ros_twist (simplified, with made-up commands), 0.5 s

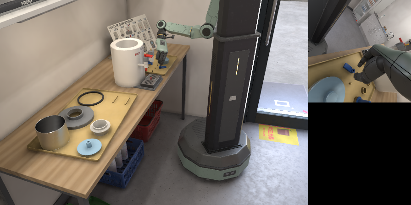R 232 376 851, 1 28 -96, -100 8 2, 12, tips 19 34 149, 21 78 150, 8 52 90, -13 49 79. Base. Camera -1500 841 1683, 81 -19 -55, -25 -97 -4

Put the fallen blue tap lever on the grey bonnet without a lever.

twist: {linear: {x: -0.001, y: 0.002, z: -0.046}, angular: {x: 0.00, y: 0.00, z: 0.02}}
gripper: {position: 0.012}
thumb: {thumb_x: 0.000, thumb_y: 0.000, thumb_z: 0.000}
index: {index_x: 0.000, index_y: 0.000, index_z: 0.000}
middle: {middle_x: 0.000, middle_y: 0.000, middle_z: 0.000}
ring: {ring_x: 0.000, ring_y: 0.000, ring_z: 0.000}
cmd_vel: {linear: {x: 0.000, y: 0.000}, angular: {z: 0.000}}
